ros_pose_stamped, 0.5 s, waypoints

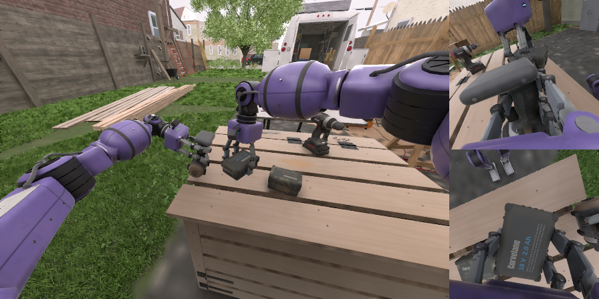R 656 54 969, -10 5 -99, 57 82 -1, 81. L 698 198 981, -7 -93 -35, -99 11 -8, 37. Camera 212 19 1307, 83 18 -52, 21 -98 0
right_pose: {position: {x: 0.6557, y: 0.0541, z: 0.9692}, orientation: {x: -0.298, y: -0.953, z: -0.009, w: 0.053}}
right_gripper: {position: 0.0805}
left_pose: {position: {x: 0.6983, y: 0.1978, z: 0.9815}, orientation: {x: 0.531, y: -0.629, z: 0.404, w: 0.400}}
left_gripper: {position: 0.0372}

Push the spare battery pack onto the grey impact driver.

right_pose: {position: {x: 0.6771, y: 0.0548, z: 1.0261}, orientation: {x: -0.650, y: -0.758, z: -0.035, w: 0.047}}
right_gripper: {position: 0.0708}
left_pose: {position: {x: 0.6976, y: 0.1982, z: 0.9842}, orientation: {x: 0.531, y: -0.631, z: 0.403, w: 0.397}}
left_gripper: {position: 0.0269}
